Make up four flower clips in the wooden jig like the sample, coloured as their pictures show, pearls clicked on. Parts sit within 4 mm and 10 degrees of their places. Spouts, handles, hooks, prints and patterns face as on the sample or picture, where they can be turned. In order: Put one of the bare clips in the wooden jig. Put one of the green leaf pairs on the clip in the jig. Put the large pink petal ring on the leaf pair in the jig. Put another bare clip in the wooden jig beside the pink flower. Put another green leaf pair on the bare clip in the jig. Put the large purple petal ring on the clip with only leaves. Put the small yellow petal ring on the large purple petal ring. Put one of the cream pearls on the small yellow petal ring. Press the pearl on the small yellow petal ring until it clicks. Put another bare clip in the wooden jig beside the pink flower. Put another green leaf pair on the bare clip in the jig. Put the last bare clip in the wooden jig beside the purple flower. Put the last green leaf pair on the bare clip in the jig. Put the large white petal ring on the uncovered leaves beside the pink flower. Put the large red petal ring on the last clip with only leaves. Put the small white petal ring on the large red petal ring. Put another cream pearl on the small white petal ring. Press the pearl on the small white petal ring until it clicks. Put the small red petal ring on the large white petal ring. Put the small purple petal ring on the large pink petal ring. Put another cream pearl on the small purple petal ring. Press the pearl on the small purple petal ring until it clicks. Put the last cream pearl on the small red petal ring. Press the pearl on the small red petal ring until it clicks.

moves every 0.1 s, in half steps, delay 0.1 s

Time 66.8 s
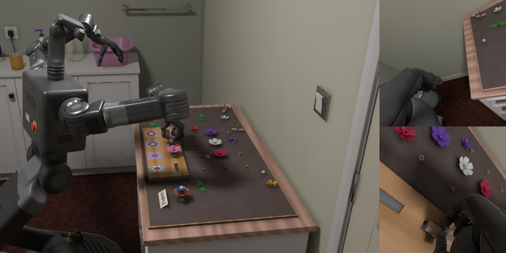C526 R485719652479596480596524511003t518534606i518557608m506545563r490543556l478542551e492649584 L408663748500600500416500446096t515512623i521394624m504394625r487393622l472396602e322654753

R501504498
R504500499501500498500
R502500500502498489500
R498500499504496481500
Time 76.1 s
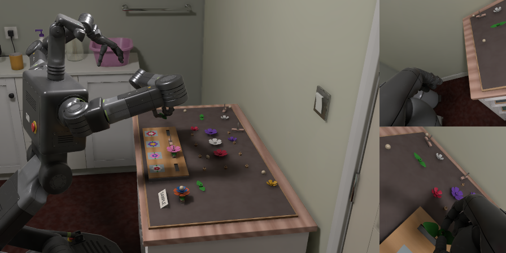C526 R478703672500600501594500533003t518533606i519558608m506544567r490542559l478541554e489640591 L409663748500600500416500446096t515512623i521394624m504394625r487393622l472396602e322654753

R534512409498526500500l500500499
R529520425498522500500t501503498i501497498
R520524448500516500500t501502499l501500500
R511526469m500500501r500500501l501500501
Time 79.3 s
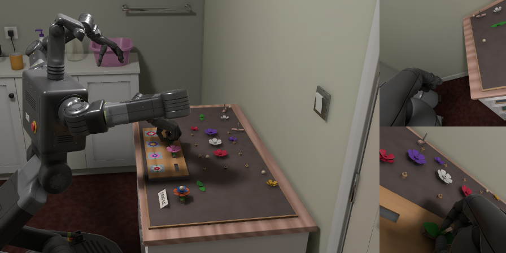C526 R485720652514599500599486501003t518534606i518558608m506544567r490541560l478540555e491649588 L408663748500600500416500446096t515512623i521394624m504394625r487393622l472396602e322654753

Rt500501500i501498499
Rt500501500i500499500
R501496498t500499500i500501500
Rt500498500i499502500
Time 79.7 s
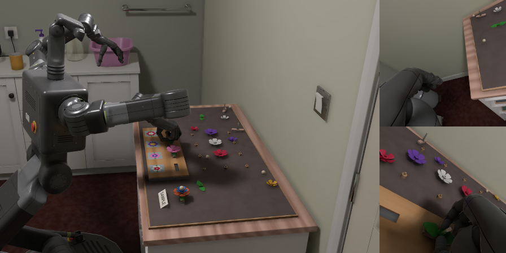C526 R485720652514599500599486501004t518533607i518559609m506544567r490541560l478540555e491649588 L408663748500600500416500446096t515512623i521394624m504394625r487393622l472396602e322654753

R500498498t500497500i500502500
Rt500497500i500503500
Rt500497500i500505499m500500502r500500502l500500502
Rt500499500m500499505r500500503
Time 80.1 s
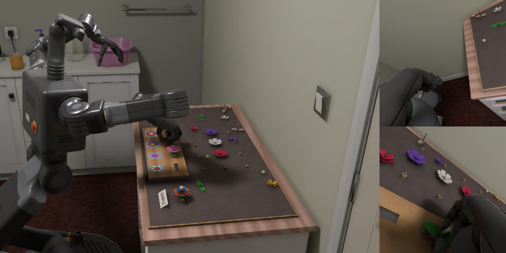C526 R485720652514599500599486501009t518529607i518563608m506544568r490541561l478540555e491649588 L408663748500600500416500446096t515512623i521394624m504394625r487393622l472396602e322654753

Rm500499505r500500503
R500490498t499496500i499505500m500500504l500500502
R501476498t499491500i499509500r500500502
R507454504500498500500t498486503i498514502
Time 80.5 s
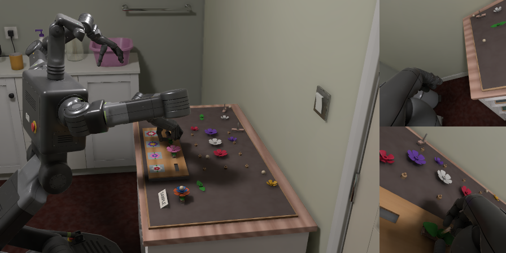C526 R485718653514599499599486501017t517525607i517569608m506544573r490541564l478540558e491648588 L408663748500600500416500446096t515512623i521394624m504394625r487393622l472396602e322654753

R519436512500496502500t498489503m500500501r500500502l501500501
R540430529499494504500r500499501
R563440548499494506500i499502501r500499501
R582458565500492508500l500499501e494482516
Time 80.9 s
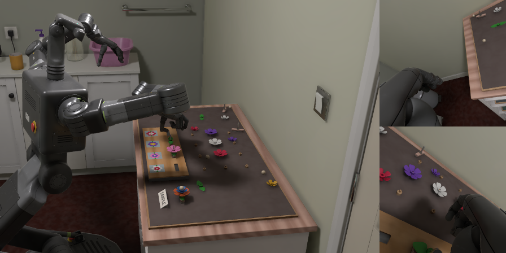C526 R493706658511599499599489504033t515514610i516580610m506544574r490540566l479540559e490642586 L408663748500600500416500446096t515512623i521394624m504394625r487393622l472396602e322654753

R592478572500492508500
R597490575501492506500
R596500573501492506500
R591512570501492506500
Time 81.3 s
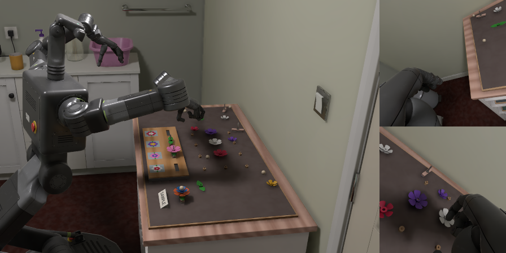C526 R511703673506600499599495510034t515514610i515580611m506544574r490540566l479539560e490643593 L409663748500600500416500446096t515512623i521394624m504394625r487393622l472396602e322654753

R586528567501492506500
R571544555501492506500
R551556539501494504500
R528556520500496502500
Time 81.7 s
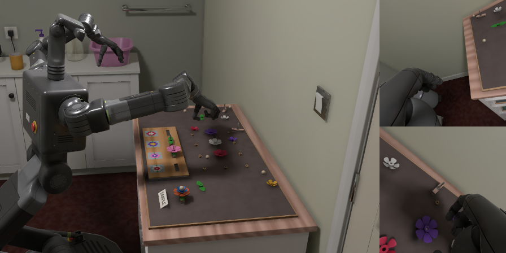C526 R525711685501600499599500514034t515514610i515580611m506544574r490540566l479539560e489650603 L409663748500600500416500446096t515512623i521394624m504394625r487393622l472396602e322654753

R512548507
R504530501502498500500
hold
R500502498
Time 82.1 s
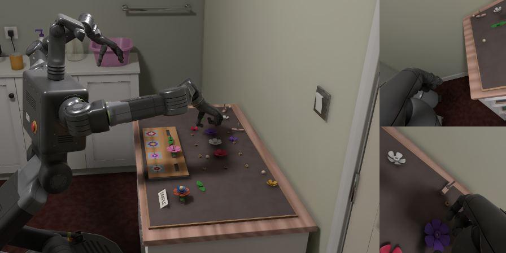C526 R527718686500600500599500516034t515514610i515580611m506544574r490540566l479539560e489654605 L408663748500600500416500446096t515512623i521394624m504394625r487393622l472396602e322654753

hold
hold
R503508495
R509518494
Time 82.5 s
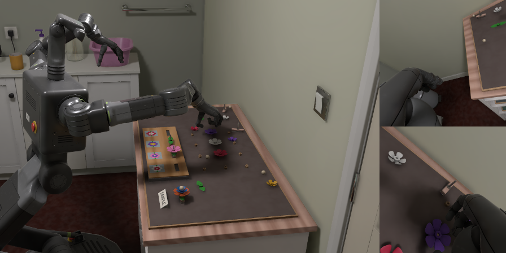C526 R527718686500600500599500516034t515514610i515580611m506544574r490540566l479539560e489654605 L408663748500600500416500446096t515512623i521394624m504394625r487393622l472396602e322654753

R511524493500502502500
R509522494
R505516495
R501510498
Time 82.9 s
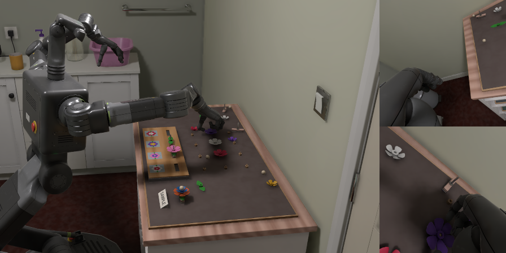C526 R529723685499600500599501515034t515514610i515580611m506544574r490540566l479539560e490657605 L409663748500600500416500446096t515512623i521394624m504394625r487393622l472396602e322654753

R500504498
hold
hold
R499500496t501502497i501497497
R500502498501498498500t501504497i501495497
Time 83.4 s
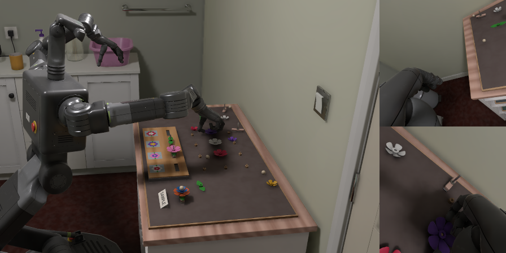C526 R529724685500600500599500515033t515514609i515579610m506544574r490540566l479539560e490657605 L408663748500600500416500446096t515512623i521394624m504394625r487393622l472396602e322654753

R500504498t501505498
Rt500504499i500496499
R499502496t500502499i500498499m500500499l500500499
Ri500497499m500500498r500501498l500501498
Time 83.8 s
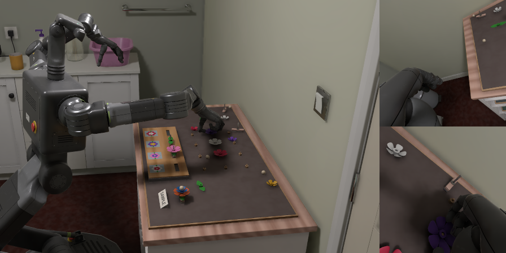C526 R529724686501600501599499516028t516517606i516577608m506544574r490540566l479539559e490658605 L408663748500600500416500446096t515512623i521394624m504394625r487393622l472396602e322654753

Rt500502500m500500497r500500497
Rm500500497l501501498
Rr500500498l501500498
R500500498
R500496498
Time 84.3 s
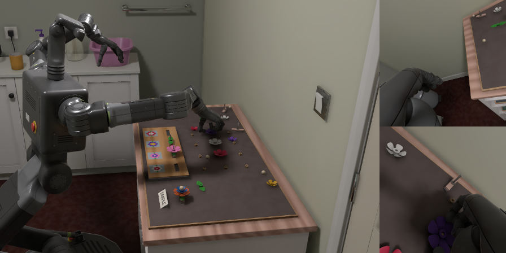C526 R529724686501600501599499516028t516518607i516577607m506544570r491540563l479540556e490658605 L408663748500600500416500446096t515512623i521394624m504394625r487393622l472396602e322654753

R499488496
R499478496
R499458496
R495436495
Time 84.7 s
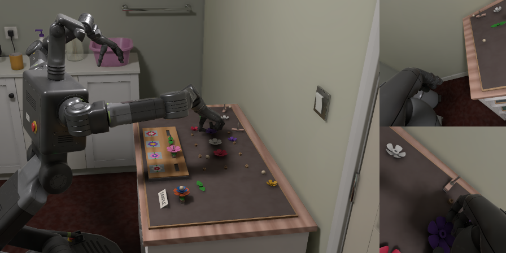C526 R529722685500600500599499516028t516517607i516577607m506544570r491540562l479540556e490656604 L409663748500600500416500446096t515512623i521394624m504394625r487393622l472396602e322654753

R480422484
R455418466
R431432447499500502500
R414454433
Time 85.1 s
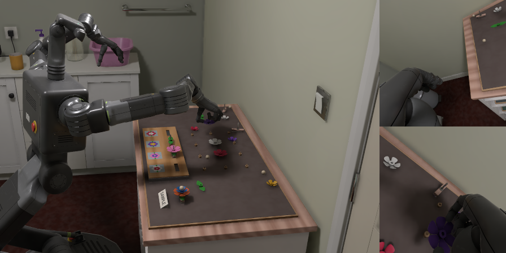C526 R523707681501600501599499516028t516517607i516577607m506544570r491540562l479540556e490647596 L408663748500600500416500446096t515512623i521394624m504394625r487393622l472396602e322654753

R402478427e501470436
R399492424e499474436
R400498426
R404504429
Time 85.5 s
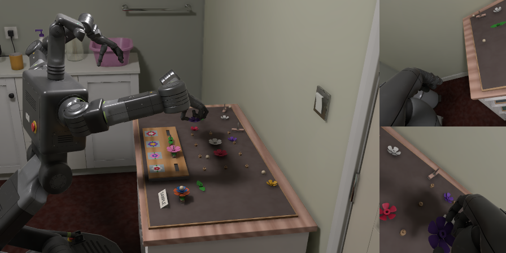C526 R505703667500600500599500516028t516517607i516577607m506544570r491540562l479540556e490642584 L408663748500600500416500446096t515512623i521394624m504394625r487393622l472396602e322654753

R415508436
R427514444499498502500
R444518458
R462524472
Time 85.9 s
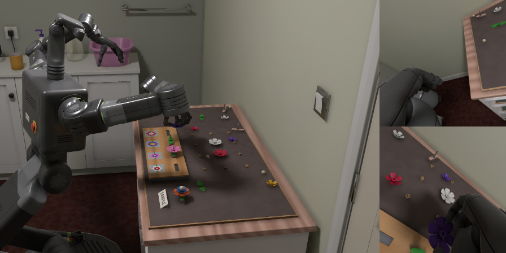C526 R489705656500600500599500517028t516517607i516577607m506544570r491540562l479540556e490642577 L408663748500600500416500446096t515512623i521394624m504394625r487393622l472396602e322654753

R482520484
R492510492
hold
R500498498
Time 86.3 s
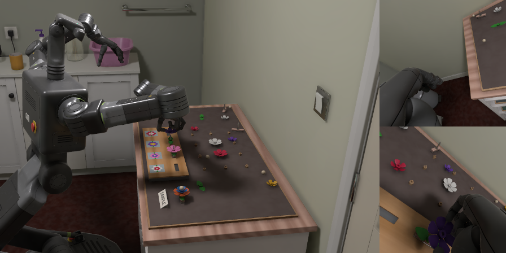C526 R485708653500600500599501517028t516517607i516577607m506544570r491540562l479540556e490643577 L408663748500600500416500446096t515512623i521394624m504394625r487393622l472396602e322654753

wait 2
R500502498
R500506498500502500500
R500508498500502498500
R500506498
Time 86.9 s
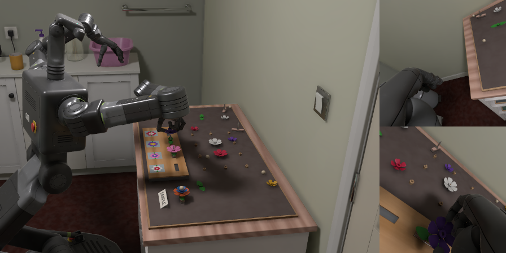C526 R485709653499600500599501516028t516517607i516577607m506544570r491540562l479540556e490644578 L408663748500600500416500446096t515512623i521394624m504394625r487393622l472396602e322654753

R500508498
R500508498
R500510498
R500508498502500500500
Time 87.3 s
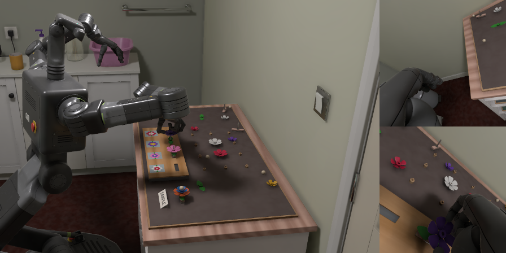C526 R485711653500600499599500516028t516517607i516577607m506544570r491540562l479540556e491645579 L408663748500600500416500446096t515512623i521394624m504394625r487393622l472396602e322654753

R499510496
R499508496
R499510496
R500508498
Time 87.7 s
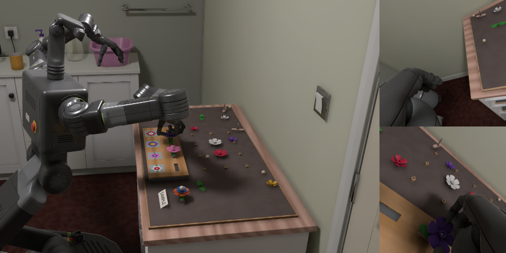C526 R485713653500600500599500516028t516517607i516577607m506544570r491540562l479540556e491646579 L408663748500600500416500446096t515512623i521394624m504394625r487393622l472396602e322654753

R500510498
R500508498
R500508498
R500508498
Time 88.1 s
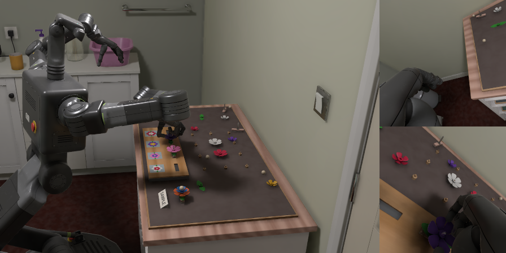C526 R485716653500600500599500516028t516517607i516577607m506544570r491540562l479540556e491647579 L408663748500600500416500446096t515512623i521394624m504394625r487393622l472396602e322654753

hold
hold
hold
R500496498m500500499r499501499
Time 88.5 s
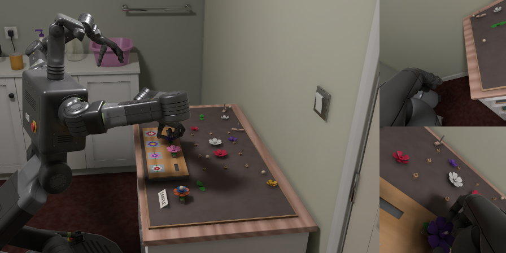C526 R485717653500600500599500516028t516517607i516577607m506544570r491540562l479540556e491648579 L408663748500600500416500446096t515512623i521394624m504394625r487393622l472396602e322654753

Rt500501500i500499501m500500501r499500500
R500494498t500498501i500501502m500500503r500500502l500500502
Rt499496502i499503502m500500504r500501503l500500503
Rt499496502i499504502r500500502l500500502
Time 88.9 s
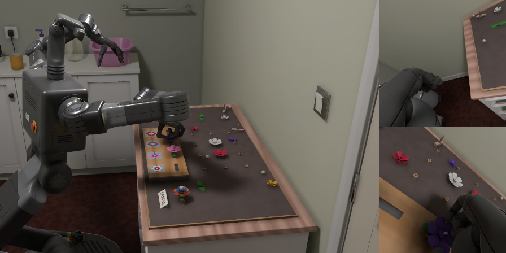C526 R485716653500600500599500516030t516516608i516578609m506544573r490541564l479540558e491647579 L408663748500600500416500446096t515512623i521394624m504394625r487393622l472396602e322654753

Rr500500502l500500502
hold
R501492496
R503478495
R512460489500502500500
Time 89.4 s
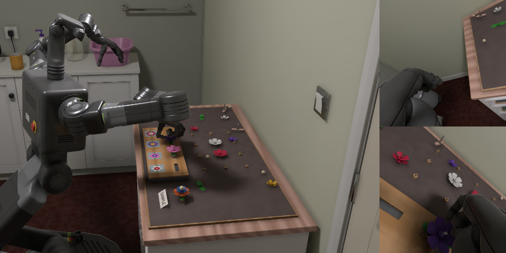C526 R485715653500600500599500516034t515513609i515581611m506544574r490541566l479540560e491647579 L408663748500600500416500446096t515512623i521394624m504394625r487393622l472396602e322654753

R524446480
R545446464500504500500e490474441
R568456449500506500500
R583470435500508500500
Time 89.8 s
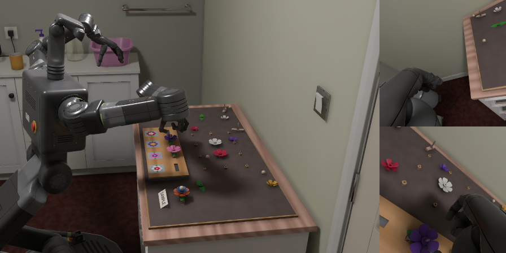C526 R491706649500600500599500514034t515513609i515581611m506544574r490541566l479540560e489643568 L408663748500600500416500446096t515512623i521394624m504394625r487393622l472396602e322655753

R590484431500508500500
R592494428500506500500
R592498430500506500500
R592498430500508500500e479518439
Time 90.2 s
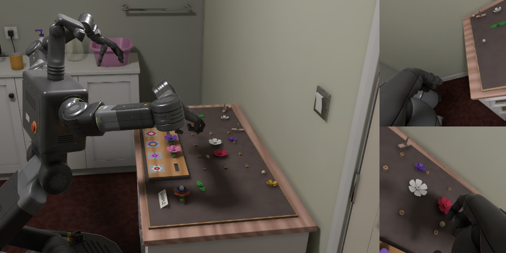C526 R509703635500600500600500509034t515513609i515581611m506544574r490541566l479540560e485646552 L409663748500600500416500446096t515512623i521394624m504394625r487393622l472396602e322655753

R592498430500508498500e479512449
R592498430500508498500e481512455
R592498430500508498500e483512463
R592498430502508500500
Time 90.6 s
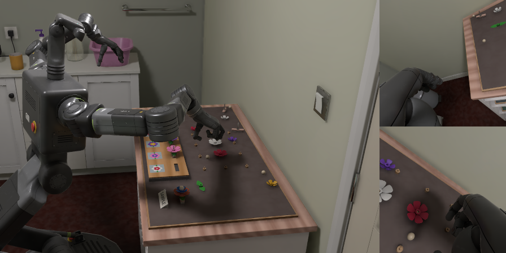C526 R528703622500600500600500504034t515513609i515581611m506544574r490541566l479540560e482649543 L409663748500600500416500446096t515512623i521394624m504394625r487393622l472396602e322654753

R591498433502506500500
R590498431500506500500
R592498430500508498500
R590498431500508498500
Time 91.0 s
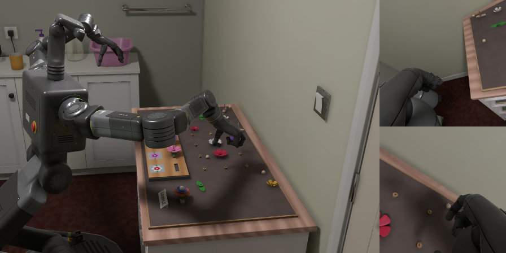C526 R547703608499600500600501500034t515513609i515581611m506544574r490541566l479540560e480651540 L409663748500600500416500446096t515512623i521394624m504394625r487393622l472396602e322654753

R592498430500508498500
R591500433500506498500e510498516
R591510433500508498500
R584524438500508498500
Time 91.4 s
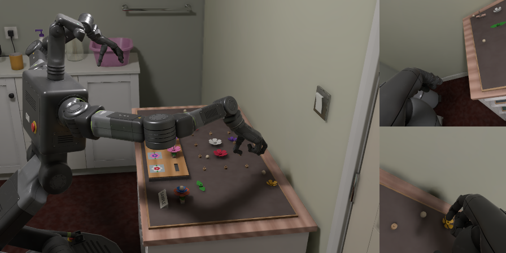C526 R565704594499600500600501495034t515513609i515581611m506544574r490541566l479540560e482652543 L409663748500600500416500446096t515512623i521394624m504394625r487393622l472396602e322655753

R570544448500506498500
R552558461500506498500
R531564476
R512558491500504500500
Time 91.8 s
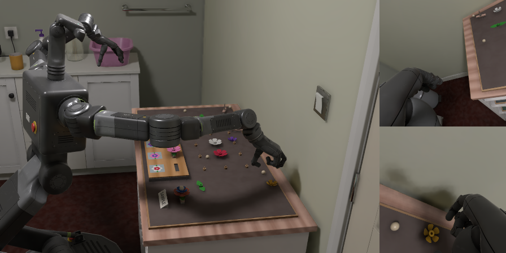C526 R578713585500600500599500490034t515513609i515581611m506544574r490541566l479540560e485656549 L409663748500600500416500446096t515512623i521394624m504394625r487393622l472396602e322655753

R501544498
R498526500
R498512500
hold
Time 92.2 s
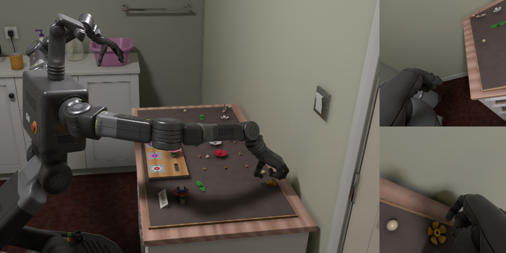C526 R579721584499600500599501489034t515513609i515581611m506544574r490541566l479540560e486659550 L409663748500600500416500446096t515512623i521394624m504394625r487393622l472396602e322655753

hold
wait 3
R496496501
hold
R496494501
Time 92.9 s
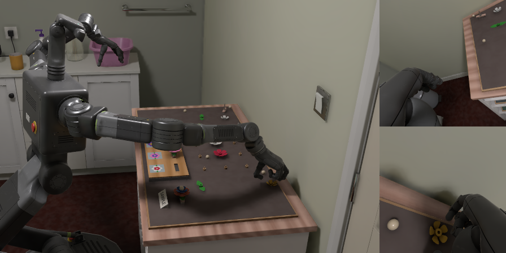C526 R579722584499600500599501489034t515513609i515581611m506544574r490541566l479540560e486659550 L409663748500600500416500446096t515512623i521394624m504394625r487393622l472396602e322655753

hold
hold
hold
R501506498t500501500i500499500
R505512495501500498500t500503500i500497500m500500499r500500499l500500499
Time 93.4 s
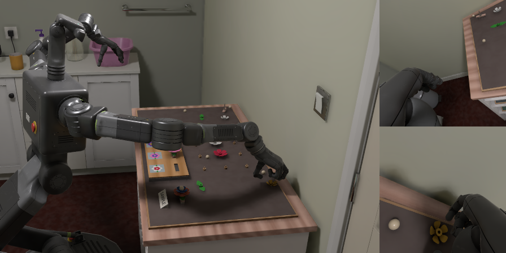C526 R579721584499600500599501489034t515513609i515581611m506544574r490541566l479540560e486659550 L409663748500600500416500446096t515512623i521394624m504394625r487393622l472396602e322655753

R507516494t501503498i501498497m500500501r500499500l500499500
R507514494t500501500i500499500m500500501
R503512497t500501499i500499500m500500498r500500499l501500499
R501510498t500499500i500501500m499500500r500500501l501500500
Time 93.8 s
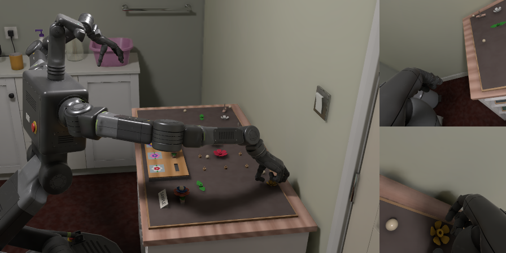C526 R581725583500600500599500489031t515516608i516579610m506544574r490540566l478539560e487661551 L409663748500600500416500446096t515512623i521394624m504394625r487393622l472396602e322655753

R498508500t500501499i500499498m500500499r500500499l500500499
R498506500i500499499m500500498r500500498l500501498
Rl500500498
Ri500499500m500500497r500501498l500501498
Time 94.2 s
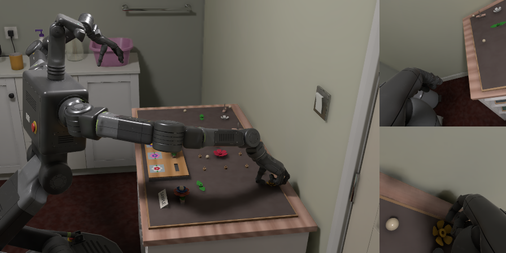C526 R581727584500600500599500489029t515517608i516577608m506544572r490540564l479539558e487661552 L409663748500600500416500446096t515512623i521394624m504394625r487393622l472396602e322655753

Rr500501498
hold
Rt501501499i500500499m500500504r500499504l501499503
Rt502506499i501494499
Rt502511499i501489499
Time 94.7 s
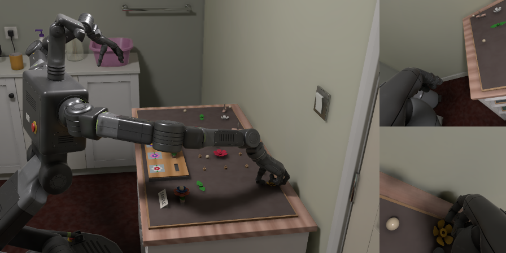C526 R581727584500600500599500489028t516518607i516576608m506544572r490540564l479539558e487661552 L409663748500600500416500446096t515512623i521394624m504394625r487393622l472396602e322655753

R498498499t500502499i500498499r500501500
Rt500500499i500501499m500500498r500501498l500500498
Rt500500499i500500499m500500497r500500497
Rt500501500i500499500m500500497r500500497l500500498
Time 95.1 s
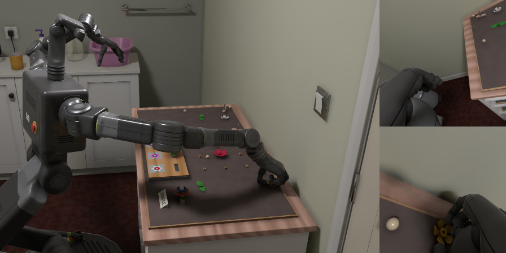C526 R581727584500600500599500489021t517522606i517572607m506544573r490541565l479539558e487661552 L409663748500600500416500446096t515512623i521394624m504394625r487393622l472396602e322655753

Rt500501500m500500497r500500497l500501498
Rt500501500i500498500
hold
Rt500502500r499501499l500500499
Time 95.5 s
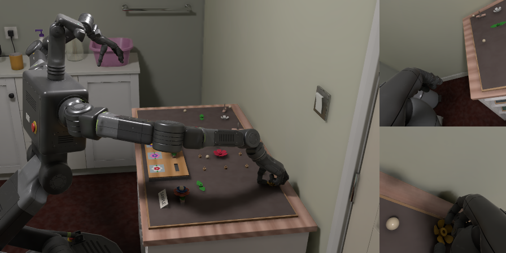C526 R581727583500600500599500489019t517523606i517571607m506544569r490540562l479540556e487661552 L409663748500600500416500446096t515512623i521394624m504394625r487393622l472396602e322655753

hold
R498494499
R498484499i500498500
R498468500
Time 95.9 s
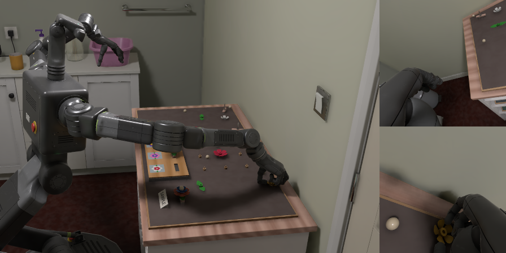C526 R581727583500600500599500489019t517524606i517571607m506544569r490541561l478540555e487661551 L409663748500600500416500446096t515512623i521394624m504394625r487393622l472396602e322655753

R498446500500496500500
R495428503500494500500
R479414513500490500500
R458412531500486498500e482464467
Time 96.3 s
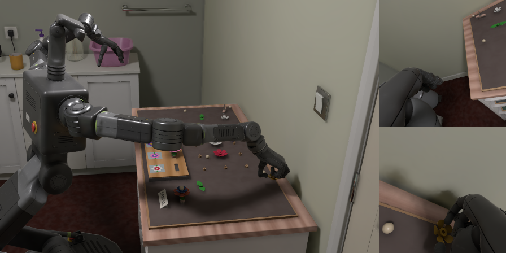C526 R580716584500600500600500491019t517524606i517571608m506544569r490541561l478540555e485657549 L409663748500600500416500446096t515512623i521394624m504394625r487393622l472396602e322655753

R433428547500484498500e476468459
R416452560500484500500
R405476566500486500500
R404490569500486500500
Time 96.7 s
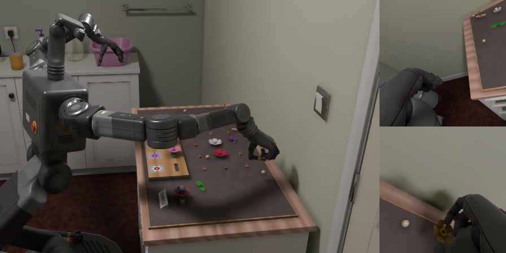C526 R567703593502600500600498502019t517524606i517571608m506544569r490541561l478540555e481652541 L409663748500600500416500446096t515512623i521394624m504394625r487393622l472396602e322654753

R402496569500484502500
R404498569500484502500
R404500569500484502500
R404500569502484500500e500494500
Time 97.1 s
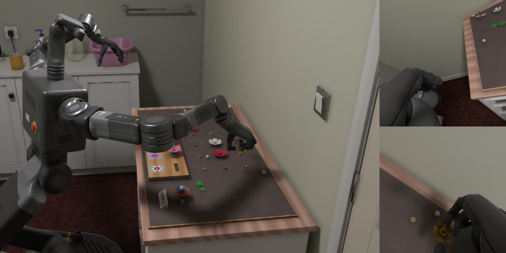C526 R548703607502600500599498512019t517524606i517571608m506544569r490541561l478540555e479653537 L409663748500600500416500446096t515512623i521394624m504394625r487393622l472396602e322654753

R404500569502484500500e503490505
R405498568500484500500e509488512
R404500569500484502500e510490522
R404498571500484500500e515486529
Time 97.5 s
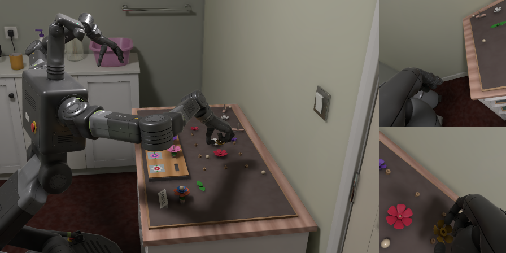C526 R529703621502600501597497523019t517524606i517571608m506544569r490541561l478540555e480651540 L409663748500600500416500446096t515512623i521394624m504394625r487393622l472396602e322654753

R404498569500486500500e519486535
R404498569500486500500e521482544
R404498569500484502500e523482552
R405498568500484500500e523478560
